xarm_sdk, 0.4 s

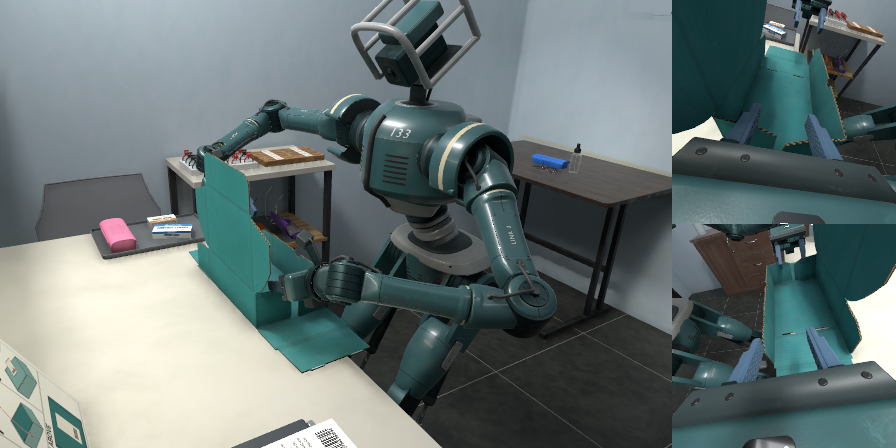R 384 -214 912, -5 89 -45, 100 7 2, 60. L 414 108 878, 2 -91 -40, -100 -2 -1, 62. Base. Camera 848 943 1374, -50 -78 -37, -85 53 3
right.set_servo_cartesian([383.9, -213.7, 911.6, 177.2, -63.4, 96.4])
right.set_gripper_position(466)
left.set_servo_cartesian([414.3, 108.1, 878.4, -178.4, -66.2, -90.4])
left.set_gripper_position(481)
base.move(0.0, 0.0, 0.0)

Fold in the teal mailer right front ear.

right.set_servo_cartesian([359.3, -189.2, 851.8, 181.0, -65.0, 91.0])
left.set_servo_cartesian([414.1, 108.2, 861.9, -180.7, -65.2, -88.1])
left.set_gripper_position(506)
base.move(0.1, 0.0, 0.0)
